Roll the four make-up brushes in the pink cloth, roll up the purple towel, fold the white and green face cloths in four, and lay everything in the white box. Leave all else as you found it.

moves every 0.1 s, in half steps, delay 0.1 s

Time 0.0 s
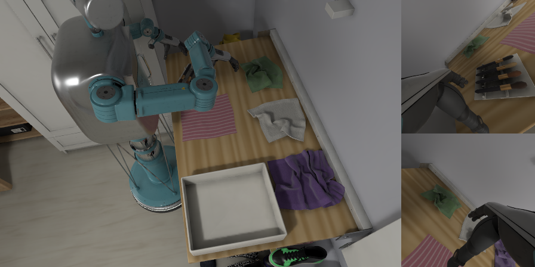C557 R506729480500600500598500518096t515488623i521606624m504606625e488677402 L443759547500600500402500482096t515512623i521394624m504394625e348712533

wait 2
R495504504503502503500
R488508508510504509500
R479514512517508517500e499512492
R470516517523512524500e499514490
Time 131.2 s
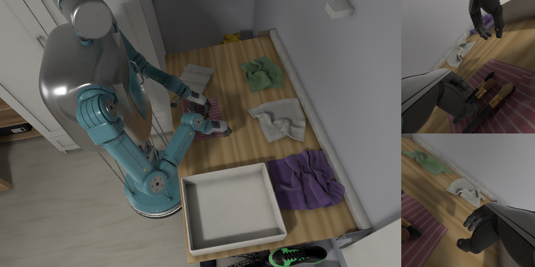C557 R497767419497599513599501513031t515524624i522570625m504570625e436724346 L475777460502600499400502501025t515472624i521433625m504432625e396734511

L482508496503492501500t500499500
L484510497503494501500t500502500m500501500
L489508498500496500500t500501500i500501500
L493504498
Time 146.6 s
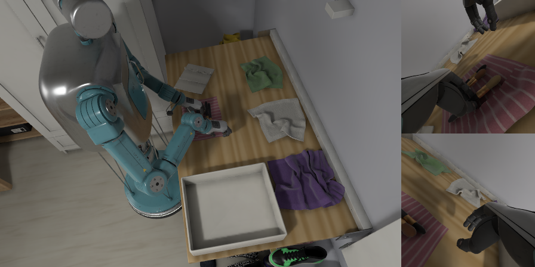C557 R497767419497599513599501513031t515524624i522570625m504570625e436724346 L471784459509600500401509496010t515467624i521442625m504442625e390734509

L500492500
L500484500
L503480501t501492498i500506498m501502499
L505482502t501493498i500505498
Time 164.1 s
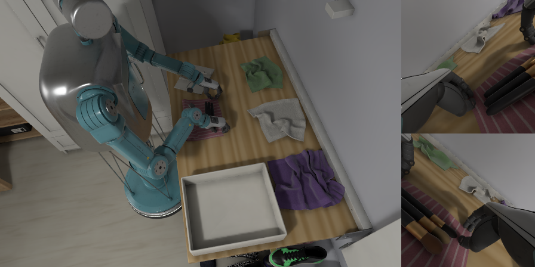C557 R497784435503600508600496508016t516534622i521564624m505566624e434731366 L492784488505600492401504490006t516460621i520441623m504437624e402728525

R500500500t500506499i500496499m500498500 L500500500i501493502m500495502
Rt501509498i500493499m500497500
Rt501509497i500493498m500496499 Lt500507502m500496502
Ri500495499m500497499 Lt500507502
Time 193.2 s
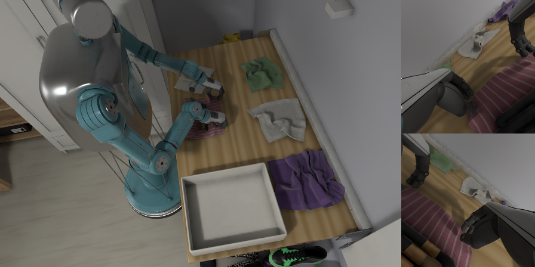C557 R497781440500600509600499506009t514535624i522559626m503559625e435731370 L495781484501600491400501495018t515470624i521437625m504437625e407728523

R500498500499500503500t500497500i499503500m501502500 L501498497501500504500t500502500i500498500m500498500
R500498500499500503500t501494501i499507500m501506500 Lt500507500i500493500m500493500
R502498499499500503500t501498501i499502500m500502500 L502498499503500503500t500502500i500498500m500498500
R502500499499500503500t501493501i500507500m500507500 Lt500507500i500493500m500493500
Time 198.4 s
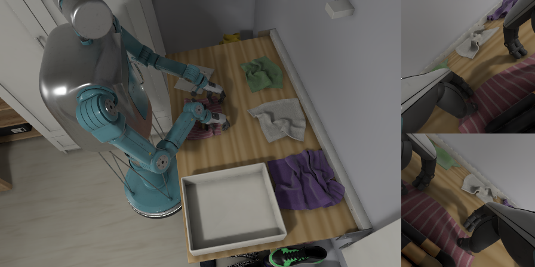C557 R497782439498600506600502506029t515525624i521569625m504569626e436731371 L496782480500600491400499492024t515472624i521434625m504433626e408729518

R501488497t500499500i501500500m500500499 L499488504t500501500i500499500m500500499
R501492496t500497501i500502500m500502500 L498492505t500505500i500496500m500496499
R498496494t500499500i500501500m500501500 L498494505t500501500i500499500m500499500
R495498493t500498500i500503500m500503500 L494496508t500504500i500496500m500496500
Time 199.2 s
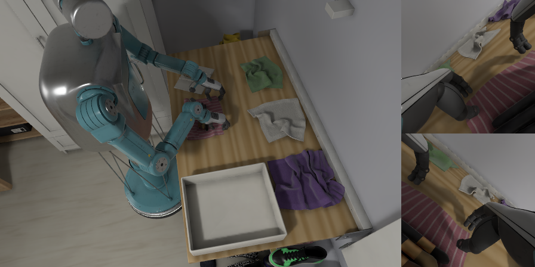C557 R496780436498600507600501506035t515522625i521572625m504572625e434731368 L494779483500600491400499493035t515478624i521428625m504428625e406728522

R489500487502500499500t500499500i500501500m500501500 L487500517t500501500i500499500m500499500
R490500489502500499500t500498500i500502500m500502500 L487500517500502500500t500502500i500498500m500498500
R490500491502500499500 L490500514500502500500
L494500508
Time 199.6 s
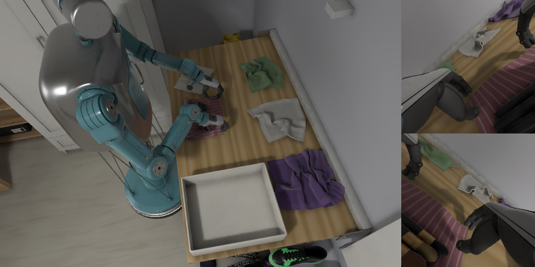C557 R494780434499600508600501506039t515520624i521574625m504574625e432731365 L491779486500600491400500494038t515480624i521426625m504426625e403727526

hold
R500500500
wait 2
R500502500499500498500
R500506500497502497500
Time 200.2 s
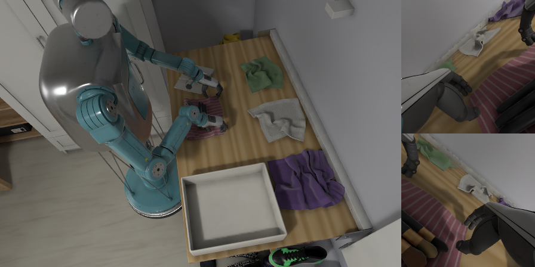C557 R493779434499600509600500506040t515520624i521574625m504574625e432731364 L491779487500600491400500494039t515480624i521426625m504426625e403727526

R499510503497502497500
R499512504494500496500
R498512505494500494500
R499512503494500494500
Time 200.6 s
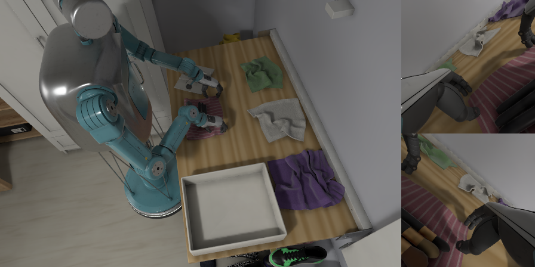C557 R493782434503600504600497505040t515520624i521574625m504574625e431732366 L491779487500600491400500494039t515480624i521426625m504426625e403727526

R499510503496500495500
R501508502497500497500
hold
hold
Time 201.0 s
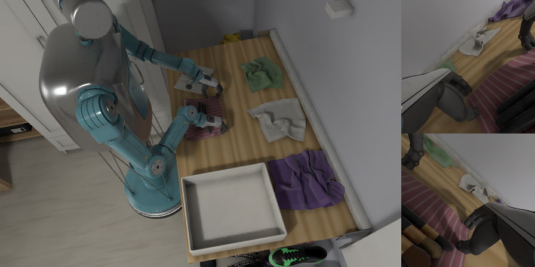C557 R493783435505600502600495505040t515520624i521574625m504574625e431732367 L491779487500600491400500494039t515480624i521426625m504426625e403727526

hold
R500502500
R500504500
R500506500
R500508500t501500500
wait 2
R499506498t501502500i500499500
Rt502508499i500495499m500498499
R497506499499500498500t501501500i500499500m500499500
Rt502510498i500494499m500497499
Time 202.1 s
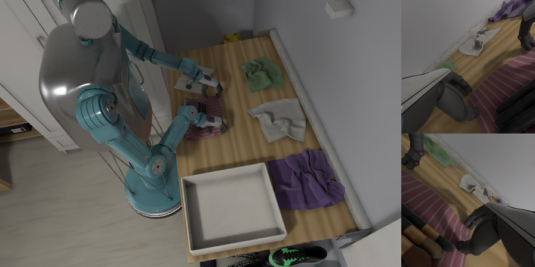C557 R493784435505600503600495505036t515522624i521572625m504573625e431732368 L491779487500600491400500494039t515480624i521426625m504426625e403727526

R499506498499500496500t500500501i500499501m500499501
Rt500502501i500497501m500496501
R499504498t500501501i500497501
R499506498499502498500t500502501m500495500
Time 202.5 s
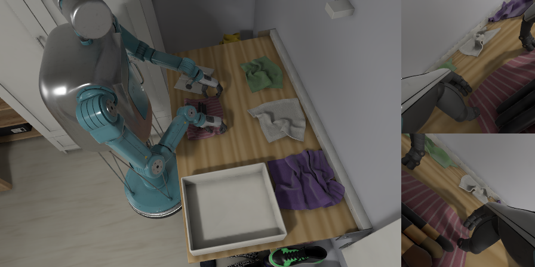C557 R493783435507600502600493505030t515525624i521569626m504571626e430732367 L491779487501600491400500494039t515480624i521426625m504426625e403727526

Rt500504500i500495499m500495499
R499506498501500497500t501508498i500493498m500497499
Rt502516495i499488496m500495498
R501506497499500498500t503524491i499484494m500492497
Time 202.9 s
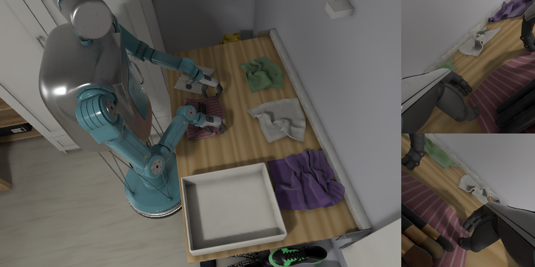C557 R493784435508600503600492505019t515530624i521562625m504566625e430732367 L491779487501600491400500494039t515480624i521426625m504426625e403727526

R500504500499500496500t499496502i500503502m500499501
R500500500t499492504i501504503m500499502
R500502500t499487504i501509503m500499502
R499506498t499491502m500496501
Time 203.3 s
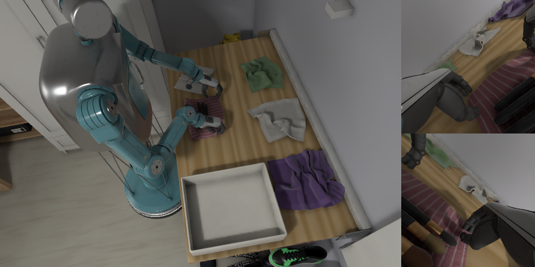C557 R493784435509600502599490505010t516536623i521561625m504562625e430732367 L491779487501600491400500494039t515480624i521426625m504426625e403727526

Rm500495500
Rm500495500
Rm500494500
Rm500495500
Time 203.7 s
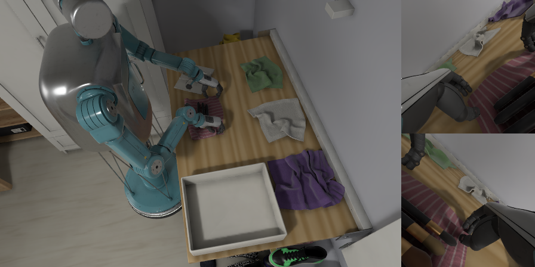C557 R494784435510600503599490505011t516534623i522564626m504556626e430732367 L491779487500600491400500494039t515480624i521426625m504426625e403727526

Rm500494500
Rm500494500
Rm500494500
Rt500506499i499493498m500497498
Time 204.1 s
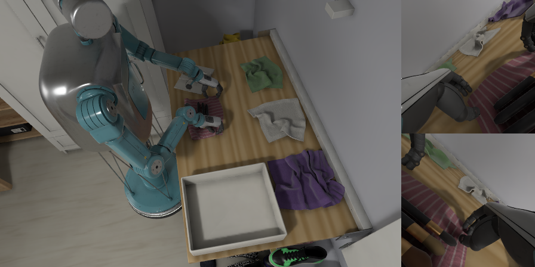C557 R494784435510599503599490505009t515533623i522564626m504550626e430732367 L491779487500600491400500494039t515480624i521426625m504426625e403727526

Rt502519494i499485495m500495496
Rt503529488i499479492m501491494
R501504497t503526488
R499502498m500490495
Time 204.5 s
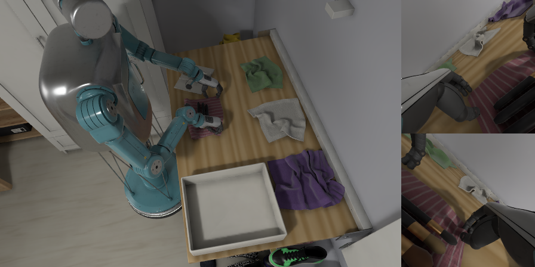C557 R493784435509600502599490505000t517540622i521554622m506549624e429732367 L491779487500600491400500494039t515480624i521426625m504426625e403727526

hold
Rt501524489i498488495
R500502500m497489494
Ri498487495m497488494
Rt501525488i498487494
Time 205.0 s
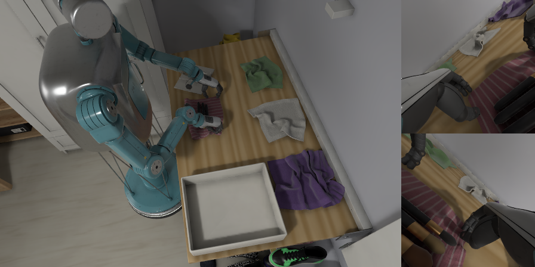C557 R493784435509600502599490505000t518540622i521553623m508549625e429732367 L491779487500600491400500494039t515480624i521426625m504426625e403727526

Rm497488494
Ri499486494
Rm498488494
Rt502526488m501489494
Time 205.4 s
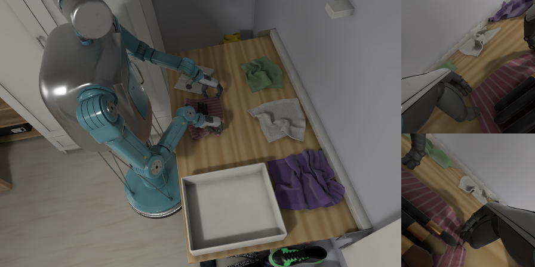C557 R493784435509600502599491505000t517540622i522553623m504546625e429732367 L491779487500600491400500494039t515480624i521426625m504426625e403727526

Ri498485493
hold
Rt502526488i498484493
hold
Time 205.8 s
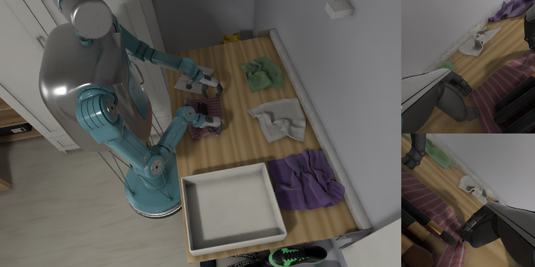C557 R493784435509600502599491505000t516541622i519554624m503544624e429732367 L491779487500600491400500494039t515480624i521426625m504426625e403727526

hold
Rt503526487i501483492 L494496496
L487490492499500503500
Ri502482492 L478486487499498504500t501496500i500503500m500501500
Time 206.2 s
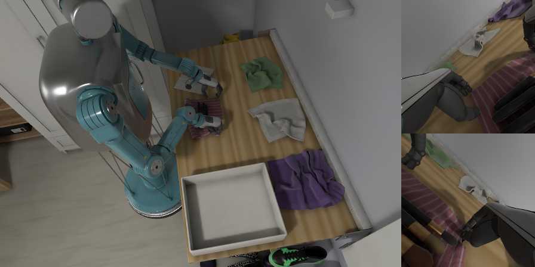C557 R493784435509600502599491505000t516542623i517554624m503544624e429732367 L489778486499600491400499494039t515480624i521426625m504426625e402728526

L473482484500498506500t501499500i500502500m500502500
L469482479498498507500t501497500i500502500m500501500
L469484479498498507500t500500501m500501500
L470488477498498507500t500498500i500502500
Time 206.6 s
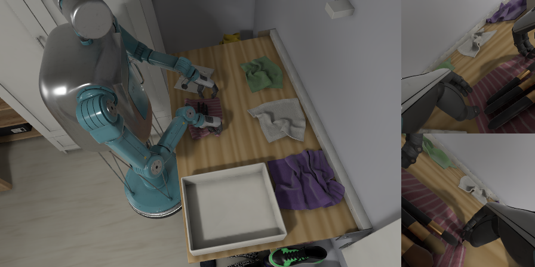C557 R493784435509600502599491505000t516542623i517554624m503544624e429732367 L483774482496599490400495493035t515478624i521428625m504427625e400728525

L472492476498498507500t499500500i500501500m500501500
L472496476496498508500
L470500477497498510500m500502500
L472502476499498509500
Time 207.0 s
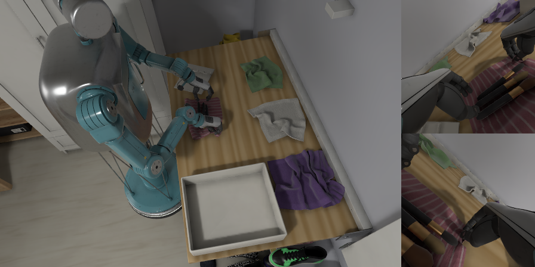C557 R493784435509600502599491505000t516542623i517554624m503544624e429732367 L476773476490599488401489491033t515477624i521429625m504429625e398730523

L472502474499500509500t500499500
L471502472499500509500t501496500i500503500
L472502474497498510500t500499500i500501500m500501500e497504491
L473504473496498508500t501497500i500503500
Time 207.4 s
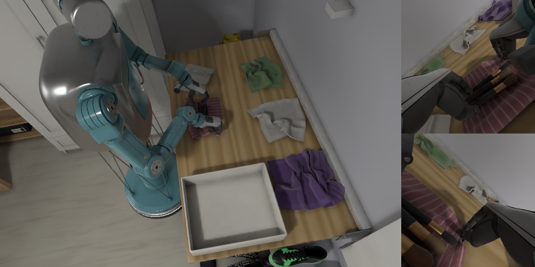C557 R493784435509600502599491505000t516542623i517554624m503544624e429732367 L471774471485598487402483491030t515475624i521431625m504430625e397731520

L475506471497498510500t500501500i500499500m500499500
L474508469497498510500m500501500
L475508471497498510500i500499500
L479508476498500507500m500501500
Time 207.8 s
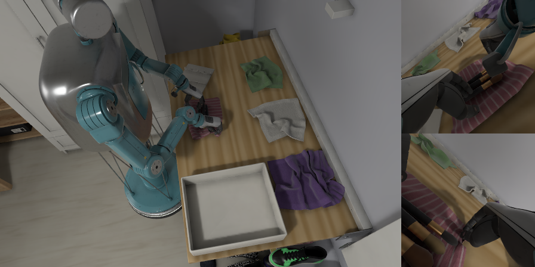C557 R493784435509600502599491505000t516542623i517554624m503544624e429732367 L465775465479596484403477490030t515476624i521430625m504430625e395732517

L483508483498500507500
hold
L499502496
hold
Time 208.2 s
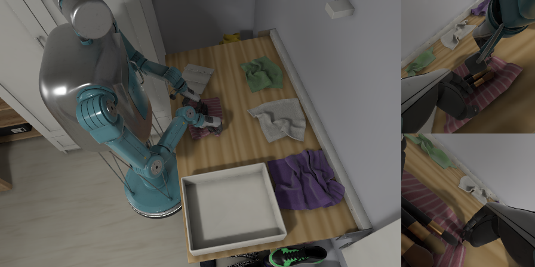C557 R493784435509600502599491505000t516542623i517554624m503544624e429732367 L463776463476596484404474490030t515476624i521430625m504431625e395733515

hold
hold
L497502499501500497500t500502500i500498500m500498500
L494504496502500495500t500503500i500497500m500496500
L490506495504500492500t500506500i500494500m500494500
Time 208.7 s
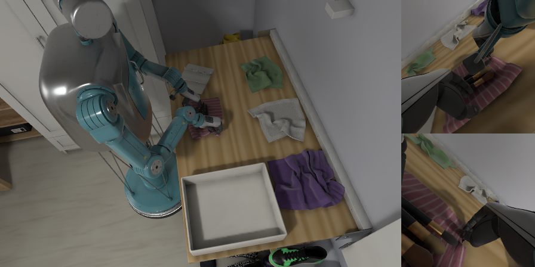C557 R493784435509600502599491505000t516542623i517554624m503544624e429732367 L463776462477596484404476490033t515477624i521429625m504429625e394733515

L489508493504500492500t500503500i500498500m500497500
L489510493504500492500t500506500i500494500m500494500
L491510493504500492500t500502500i500498500m500498500
L494510496t500505500i500495500m500496500
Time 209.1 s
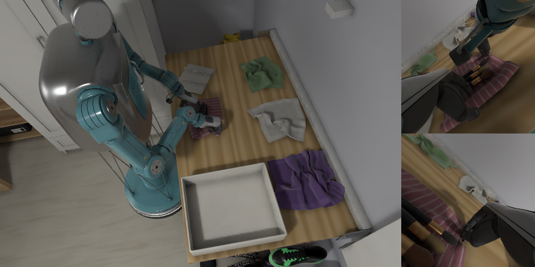C557 R493784435509600502599491505000t516542623i517554624m503544624e429732367 L461778461483598487402481489045t515483624i521423625m504423625e391733514

L495512498501500497500
L497514499i500498500
L500514500
L501512502
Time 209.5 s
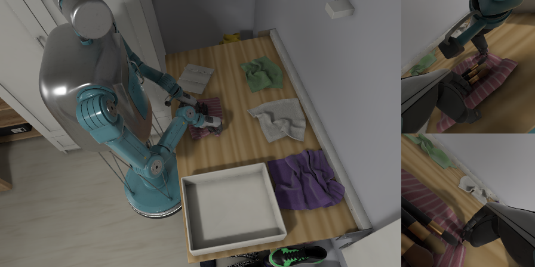C557 R493784435509600502599491505000t516542623i517554624m503544624e429732367 L460781461484598487402483489050t515486624i521421625m504421625e390733514

L502508499
L500508500
L500504500m500498501
Lm500499500
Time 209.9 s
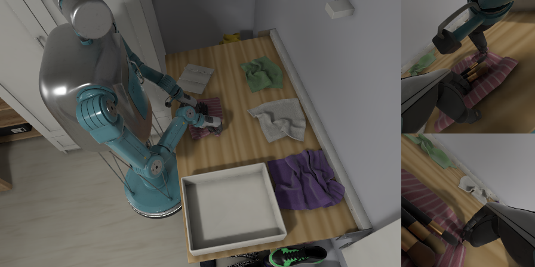C557 R493784435509600502599491505000t516542623i517554624m503544624e429732367 L460782461484598487402483489050t515486624i521421625m504421625e389733514

hold
hold
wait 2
L497500499
L493500498
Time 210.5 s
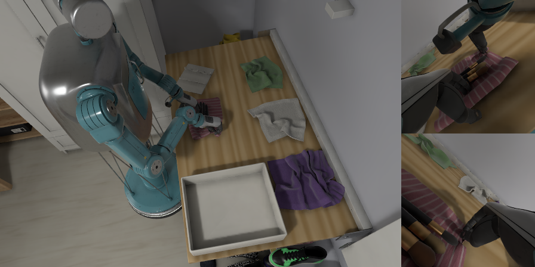C557 R493784435509600502599491505000t516542623i517554624m503544624e429732367 L460782461484598487402483489050t515486624i521421625m504420625e389733514

L491500499502502499500
L491500499
L491500499
L491500499
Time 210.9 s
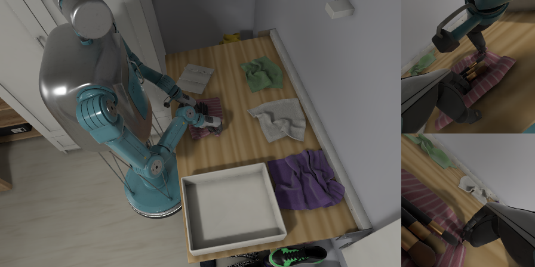C557 R493784435509600502599491505000t516542623i517554624m503544624e429732367 L458782460484598488402483490050t515486624i521421625m504420625e388733514

L491498499
L491496499
L493494498499500503500
L493494498
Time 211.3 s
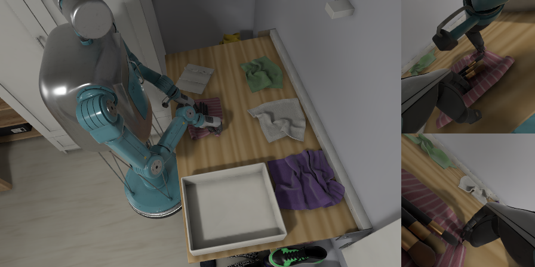C557 R493784435509600502599491505000t516542623i517554624m503544624e429732367 L456781460484598488402482490050t515486624i521421625m504420625e387733514

L495494498
L493494498501500502500
L493494498
L493496498
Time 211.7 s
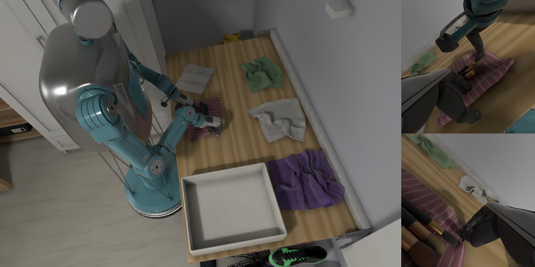C557 R493784435509600502599491505000t516542623i517554624m503544624e429732367 L455780460483598488402481490050t515486624i521421625m504420625e386733514

L491496499501500502500
L491496499
L493494498499500503500
L493496498
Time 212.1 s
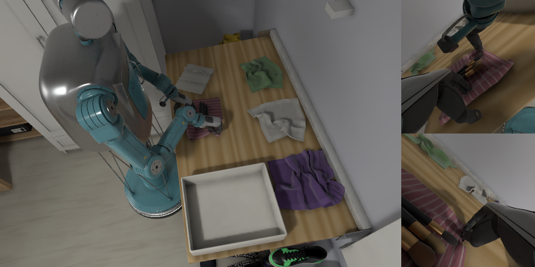C557 R493784435509600502599491505000t516542623i517554624m503544624e429732367 L453779460482598488402480490050t515486624i521421625m504420625e386733514

L493496498
L491498499
L491498499
L493500498
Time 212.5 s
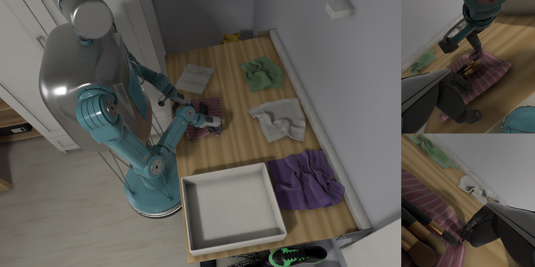C557 R493784435509600502599491505000t516542623i517554624m503544624e429732367 L452778459481597488403480490050t515486624i521421625m504420625e384733514

L493500498
L491500499e499498504
L489500500
L491500499m500500501
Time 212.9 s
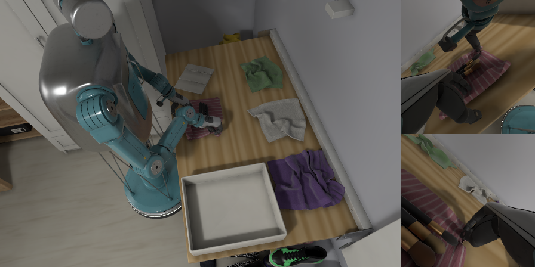C557 R493784435509600502599491505000t516542623i517554624m503544624e429732367 L450778459481597488403480490050t515486624i521421625m504420625e384733515

hold
L497502499m500500501
hold
hold
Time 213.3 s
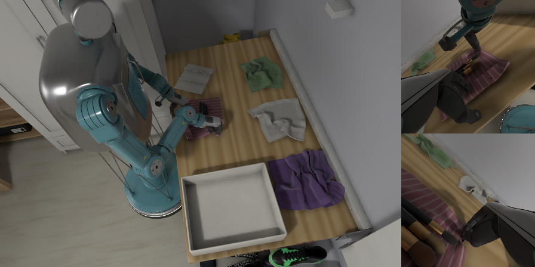C557 R493784435509600502599491505000t516542623i517554624m503544624e429732367 L449778459481597488403480490050t515486624i521421625m504422625e383733515

hold
hold
hold
Lm500498501
L500502500501500502500
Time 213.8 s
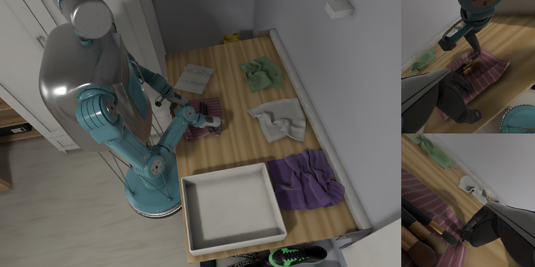C557 R493784435509600502599491505000t516542623i517554624m503544624e429732367 L449778459481597488403480490050t515486624i521421625m504422625e383733515

L503502501
L506504500
L509504501499498503500
L509500501
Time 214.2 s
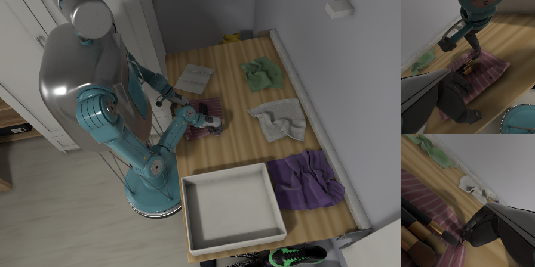C557 R493784435509600502599491505000t516542623i517554624m503544624e429732367 L450778459481597488403479490050t515486624i521421625m504420626e384733515

L507494502m500499500
L507488502
L506480500m500500499
L507480502m500501499
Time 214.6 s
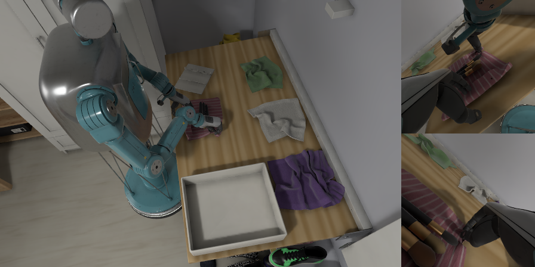C557 R493784435509600502599491505000t516542623i517554624m503544624e429732367 L451775459480597487403479489051t515486624i521421625m504420625e385733514

L510484503m500501500
L515488507
L521490512501502496500
L528492520502502493500t500499500
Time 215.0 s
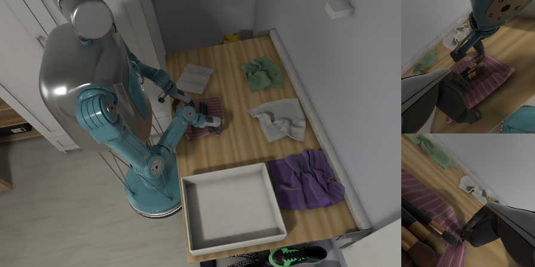C557 R493784435509600502599491505000t516542623i517554624m503544624e429732367 L455772461482598488402481490050t515486624i521421625m504421626e388733515

L534494528501502491500
L539496533500502489500m500501500
L543496536500502489500
L545496537500502489500
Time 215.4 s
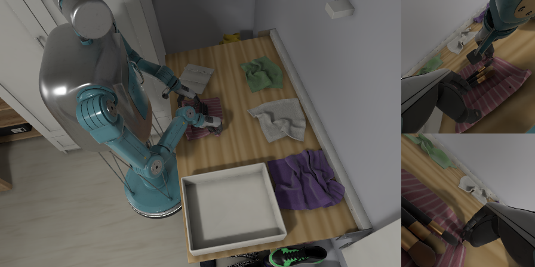C557 R493784435509600502599491505000t516542623i517554624m503544624e429732367 L462772467488599488401487491049t515485624i521421625m504421626e390732519

L544496535500502489500
L541498532501500491500i500501500e517490524
L540500528501500491500
L539502526502500493500
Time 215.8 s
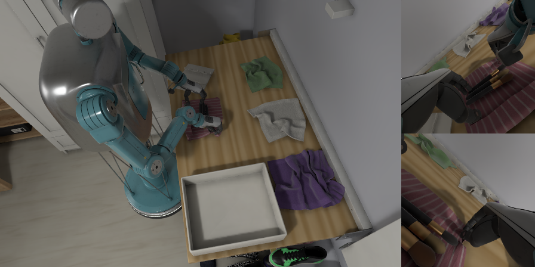C557 R493784435509600502599491505000t516542623i517554624m503544624e429732367 L471771474494599489401493492049t515485624i521421625m504421626e393730524

L538502523502500493500
L535504519t500499500
L535508519502498495500
L537510521502498495500
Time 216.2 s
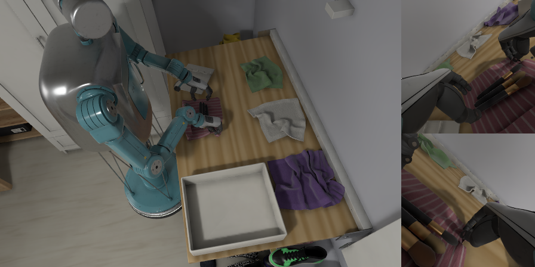C557 R493784435509600502599491505000t516542623i517554624m503544624e429732367 L479772479498600490400497491048t515485624i521422625m504421626e397729525

L536512519502500495500
L536512519502500495500i500501500m500501500
L534514518502500495500
L533516516503500497500
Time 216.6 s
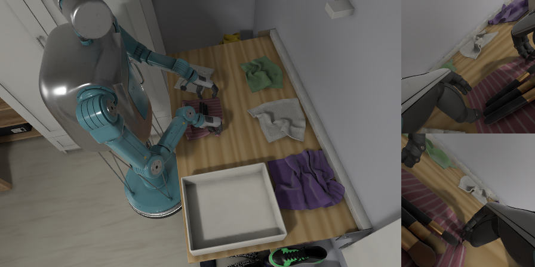C557 R493784435509600502599491505000t516542623i517554624m503544624e429732367 L487775483501600492400501491047t515485624i521422625m504422626e400728525

L535518515505500496500
L530518513t500499500
L525514510504500499500
L515510505
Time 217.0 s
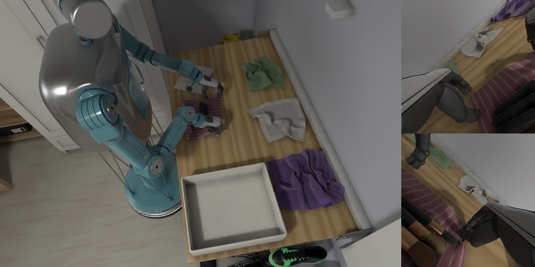C557 R493784435509600502599491505000t516542623i517554624m503544624e429732367 L493778486503600495400502491047t515484624i521422625m504422626e404728524

L507504502
hold
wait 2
L500504500
L497506499
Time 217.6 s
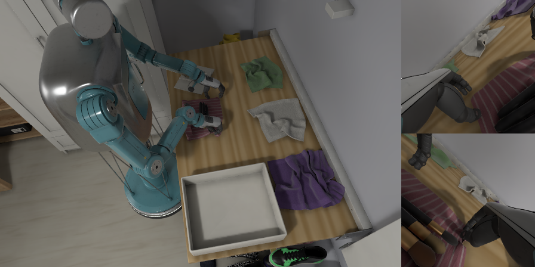C557 R493784435509600502599491505000t516542623i517554624m503544624e429732367 L494779486503600495400503491046t515484624i521422625m504422626e405728523

L497510497501500497500
L497512497501502497500
L496516499
L496516499502502499500
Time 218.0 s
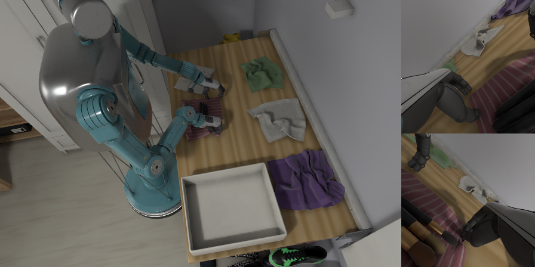C557 R493784435509600502599491505000t516542623i517554624m503544624e429732367 L493781486504600496400504492046t515484624i521422625m504422626e404729523

L497512499
L499508498
L500504500
hold
